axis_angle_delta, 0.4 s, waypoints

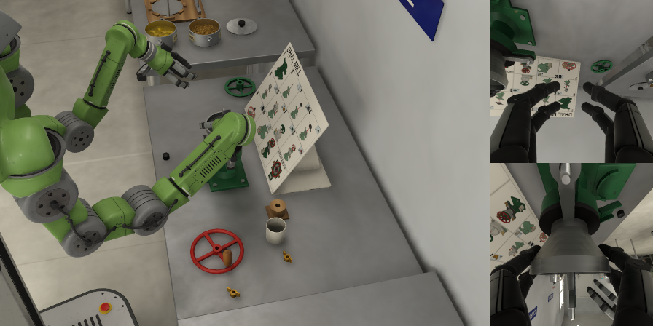R 616 70 188, 20 73 -66, -96 26 0, 85, tips 19 -53 147, 18 48 147, -18 58 147, -18 -62 147. L 595 289 248, 70 -6 -71, 8 100 0, 34, tips 18 25 146, 18 -25 146, -18 -25 147, -18 25 147. Base. Camera 86 -1045 1290, 33 62 -71, 89 -47 1

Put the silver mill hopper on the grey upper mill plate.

right position: -0.1 0.0 -0.1; gripper: 9.4; thumb: 0.0 -0.7 0.0; index: 0.0 0.6 0.0; middle: 0.0 0.5 0.0; ring: 0.0 -0.6 0.0
left position: 0.0 0.0 0.0; gripper: 3.4; thumb: 0.0 0.1 0.1; index: 0.0 0.0 0.0; middle: 0.0 0.0 0.0; ring: 0.0 0.0 0.0
base: 0.0 0.0 0.0
